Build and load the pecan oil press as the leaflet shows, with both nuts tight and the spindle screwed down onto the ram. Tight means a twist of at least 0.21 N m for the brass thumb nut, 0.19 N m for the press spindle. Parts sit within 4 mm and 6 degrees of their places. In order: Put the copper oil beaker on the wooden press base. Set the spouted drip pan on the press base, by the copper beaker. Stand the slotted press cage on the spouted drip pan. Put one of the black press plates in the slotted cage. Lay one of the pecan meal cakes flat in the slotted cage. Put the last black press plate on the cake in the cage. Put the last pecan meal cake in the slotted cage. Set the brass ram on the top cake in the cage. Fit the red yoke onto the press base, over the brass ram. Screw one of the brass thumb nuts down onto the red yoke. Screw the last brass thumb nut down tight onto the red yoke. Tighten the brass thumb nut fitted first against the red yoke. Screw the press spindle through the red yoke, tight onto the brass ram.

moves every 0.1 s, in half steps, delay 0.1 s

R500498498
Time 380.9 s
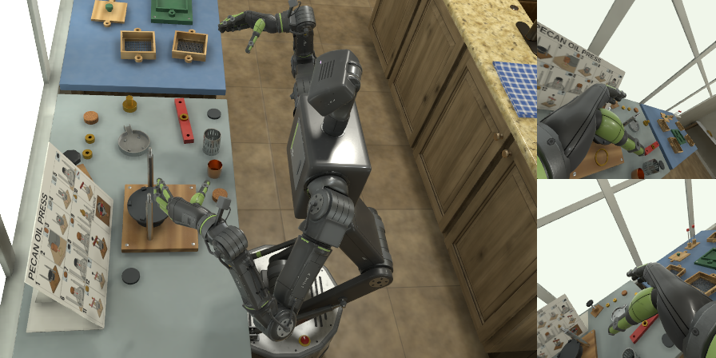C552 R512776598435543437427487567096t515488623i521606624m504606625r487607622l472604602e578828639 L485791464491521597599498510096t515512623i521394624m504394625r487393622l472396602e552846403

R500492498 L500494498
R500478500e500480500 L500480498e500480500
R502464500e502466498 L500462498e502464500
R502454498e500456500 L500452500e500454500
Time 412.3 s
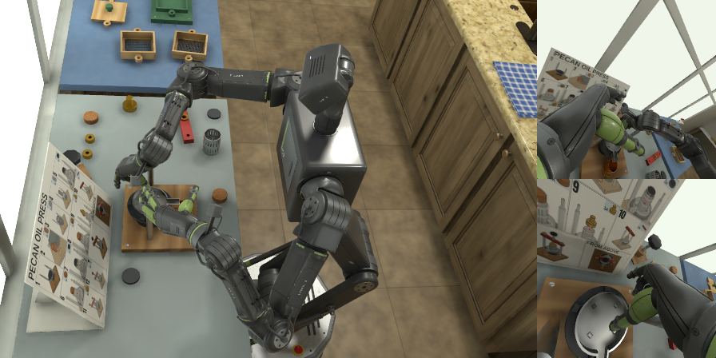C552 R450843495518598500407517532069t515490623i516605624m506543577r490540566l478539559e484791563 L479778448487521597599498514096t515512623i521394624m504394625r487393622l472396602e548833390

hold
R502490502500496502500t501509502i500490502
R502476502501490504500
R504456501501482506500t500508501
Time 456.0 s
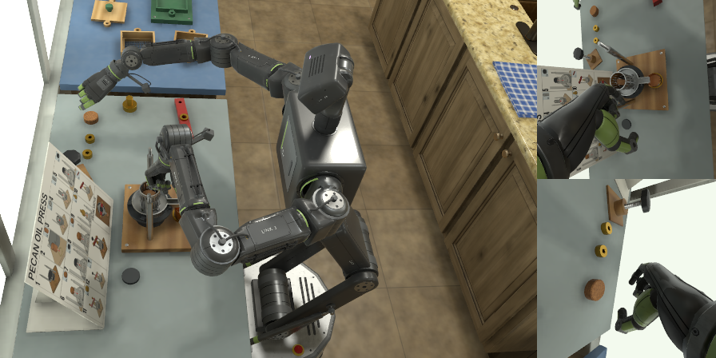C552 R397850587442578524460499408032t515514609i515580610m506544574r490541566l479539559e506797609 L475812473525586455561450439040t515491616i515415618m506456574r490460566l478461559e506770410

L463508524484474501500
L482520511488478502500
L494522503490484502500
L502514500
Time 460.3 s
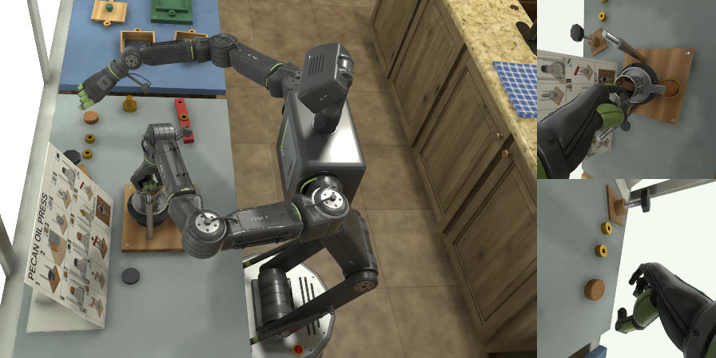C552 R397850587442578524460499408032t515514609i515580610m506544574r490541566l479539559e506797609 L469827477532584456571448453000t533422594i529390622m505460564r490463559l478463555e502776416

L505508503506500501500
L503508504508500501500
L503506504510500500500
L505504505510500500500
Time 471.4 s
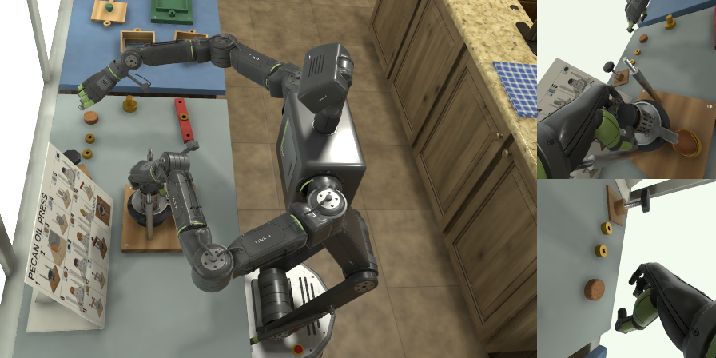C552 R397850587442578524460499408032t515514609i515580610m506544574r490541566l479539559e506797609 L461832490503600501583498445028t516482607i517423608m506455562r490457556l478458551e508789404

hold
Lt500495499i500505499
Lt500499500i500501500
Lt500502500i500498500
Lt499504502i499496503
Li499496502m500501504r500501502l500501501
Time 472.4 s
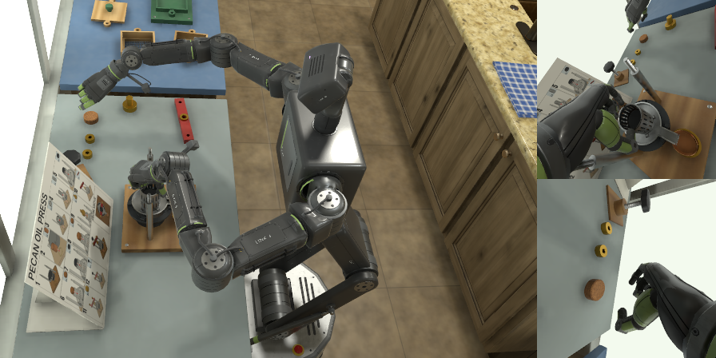C552 R397850587442578524460499408032t515514609i515580610m506544574r490541566l479539559e506797609 L461830489503600501583498445033t515486609i516419610m506455569r490458560l478460554e508788404

Lm500501504l500500503
L502498498l500500502
Lr500500502l501501502
Rt500497504i500505507 L502496498m500500501l501500501
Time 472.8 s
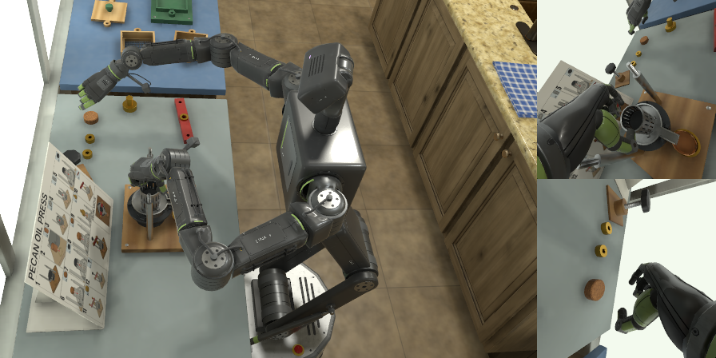C552 R397850587442578524460499408032t515514609i515580610m506544574r490541566l479539559e506797609 L461829490503600501583498445033t515486609i516419610m506457574r490461564l478461558e508787404

R502500498t500493509i500507509 L506478497497506505500r500499501l501500501
R502504498i500505507 L507460493494514511500r500499501l500500501
R504506497t500497505 L515446479492522515500
R504508497 L524442462491526520500e527466463
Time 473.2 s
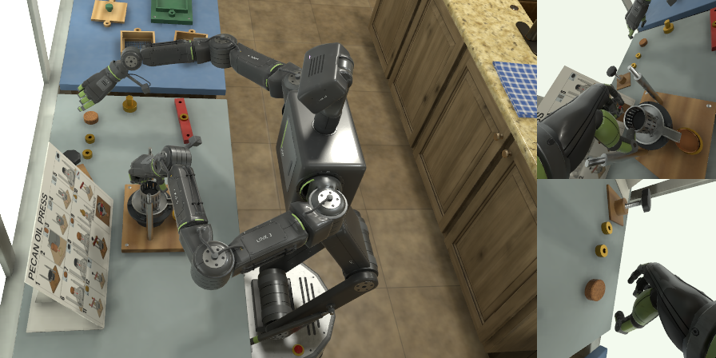C552 R397851587442578524460499408043t515507617i515587619m506544574r490541566l479539559e506798609 L461824488498600497579500439033t515486609i516419610m506457574r490460566l479461559e509784402

R503516495 L531446440489526520500
R504522497502500500500 L538454423489526520500
R502526498 L543462412489524518500
R502526498 L546468408490522516500
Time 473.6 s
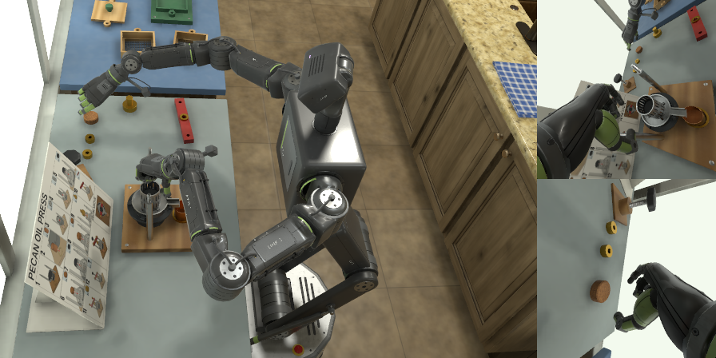C552 R397856587443578525460500408042t515508619i515586619m506544574r490541566l479539559e505800607 L467813475481598491565506424033t515486609i516419610m506457574r490460566l479461560e522779388

R502520498 L546476408490524516500
R502514500 L546478406489526518500
R502512500 L546478406489526518500
R504510499 L546478406489526518500
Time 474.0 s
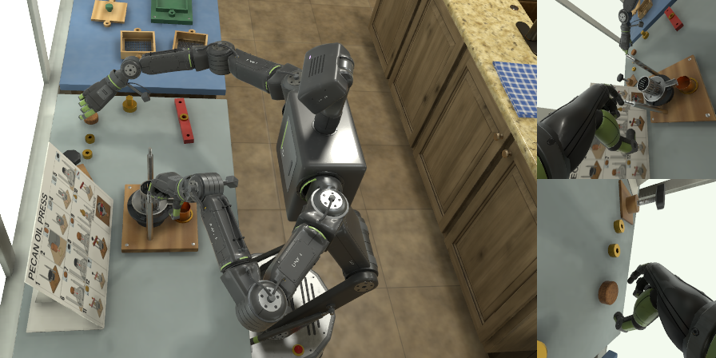C552 R397861587443578525460500408042t515508619i515586619m506544574r490541566l479539559e505803606 L476807454467594489549507413033t515486609i516419610m506457574r490460566l479461560e544780373

R504506497 L546480406489526518500
L546480406489526520500
L546478406489524520500
L544478406489524518500
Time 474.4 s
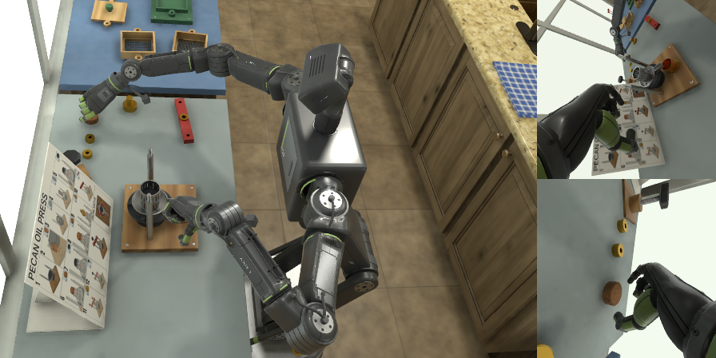C552 R397862586443578525460500408042t515508619i515586619m506544574r490541566l479539559e505804605 L486803433451587489531506405033t515486609i516419610m506457574r490460566l479461560e572782367

L539480413488524516500
L535484426490522516500
L526488447492516511500
L517492467495510507500
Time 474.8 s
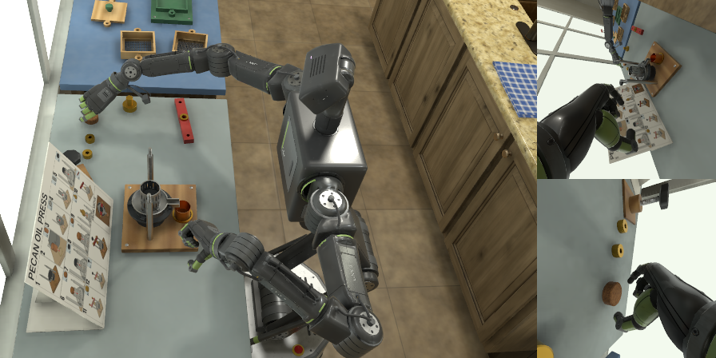C552 R397862586443578525460500408042t515508619i515586619m506544574r490541566l479539559e505804605 L493799416439579492514502401033t515486609i516419610m506457574r490460566l479461560e590782368

L508494485
hold
hold
hold
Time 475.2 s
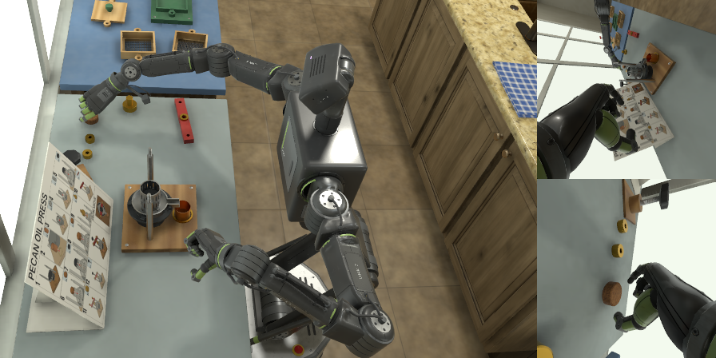C552 R397862586443578525460500408042t515508619i515586619m506544574r490541566l479539559e505804605 L495798412438578493511501401033t515486609i516419610m506457574r490460566l479461560e592782369

hold
hold
R503498504 L503498504
hold
hold
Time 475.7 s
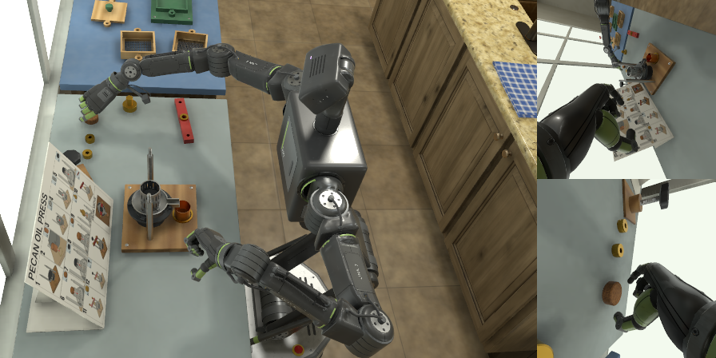C552 R397862587443578525460500408042t515508619i515586619m506544574r490541566l479539559e505804605 L495798413438578493511500401033t515486609i516419610m506457574r490460566l479461560e591782369

hold
R502512498t500505493i500495493
R502526498t500505492
R502530498t500504492i500496492
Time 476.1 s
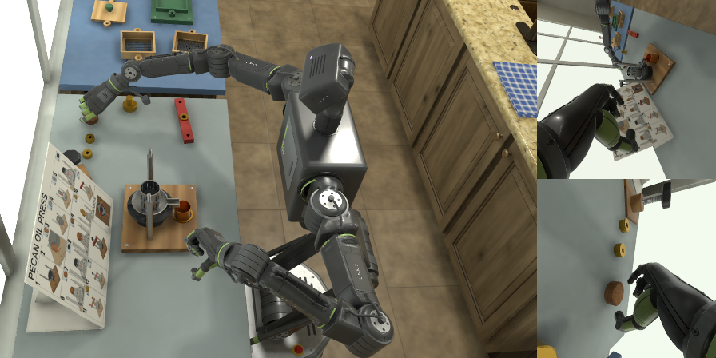C552 R397865586443578525460500408035t515512613i515582614m506544574r490541566l479539559e504806604 L495798413438578493511500401033t515486609i516419610m506457574r490460566l479461560e591782369

R502526500t501504494i501496494
R502514500t501504496i501495496
R502504502t501504497i501495498
Rt501504499i501496500
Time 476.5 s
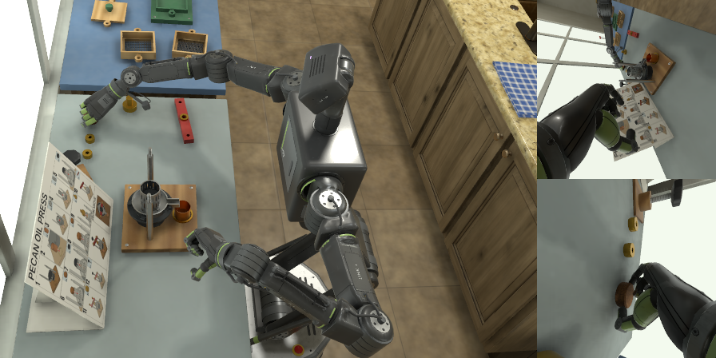C552 R397870586443578525460500408028t516517607i516577608m506544574r490541566l479539559e504808602 L495798413438578493511500401033t515486609i516419610m506457574r490460566l479461560e591782369

Rt500501500i500499500
Rt499503500i500497499m500500498r500500498l500500498
Rm500500497r500500497
Rt500504499i501496499m500500497l500500497
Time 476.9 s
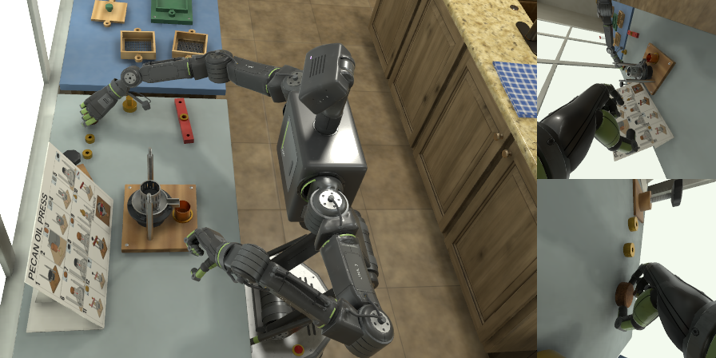C552 R397870586443578525460500408027t516517607i516576608m506544572r490541564l479539558e504808602 L495798413438578493511500401033t515486609i516419610m506457574r490460566l479461560e591782369

R502494500m500500497r500500497
R502484500m500500497r500500497l500500498
R502470500m500500497l500501498
R507448495500496500500e505468519
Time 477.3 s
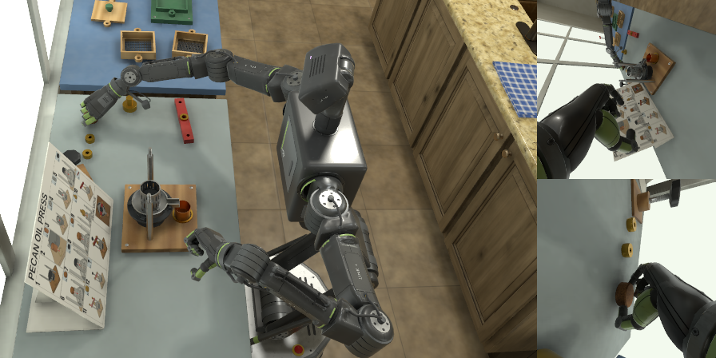C552 R397867586443578525460500408026t516518607i517575608m506544568r490540561l479540555e504807603 L495798413438578493511500401033t515486609i516419610m506457574r490460566l479461560e591782369

R514428484498490500500i500496499m500500498r500501498l500501498e513456528 Le495508497
R527418465498490500500
R538424445500490500500
R546432434500490500500
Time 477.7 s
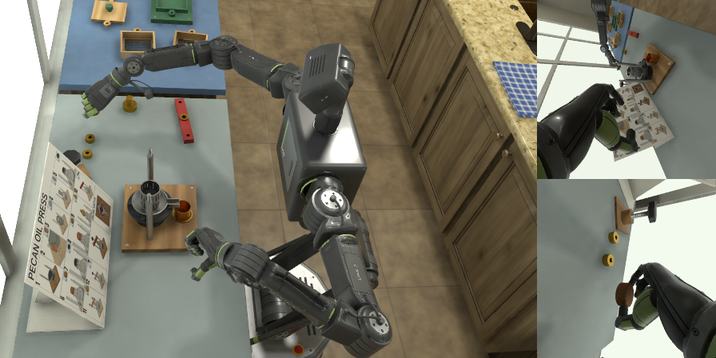C552 R402851579441578520467499406025t516519606i516574607m506544567r490541559l478541553e508797611 L495798413438578493511500401033t515486609i516419610m506457574r490460566l479461560e591783368

R549440425500490500500
R552448421500492500500
R554452420500492498500t500504499
R554454420498490498500
